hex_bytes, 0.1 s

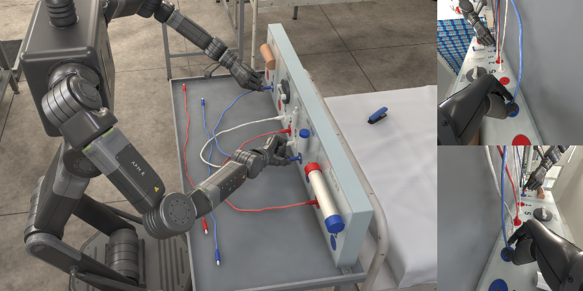R 198 1012 999, 82 56 15, -14 -6 99, 0, tips 15 36 124, 16 56 125, 6 43 74, -10 40 66, -21 39 60. L 142 1013 1375, 82 56 8, -14 5 99, 0, tips 15 -35 125, 16 -54 126, 6 -44 74, -10 -40 66, -22 -39 60. Base. Camera 1064, -1 69 72, 100 1 0

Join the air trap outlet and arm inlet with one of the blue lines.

7FD7FD805800800800FFF80083E7E87FE7B17EB8008008008008008007FE8007F37ED7FE804800800800FFF8007DA7F27FF82D7F2800800800800800800800800800800800800
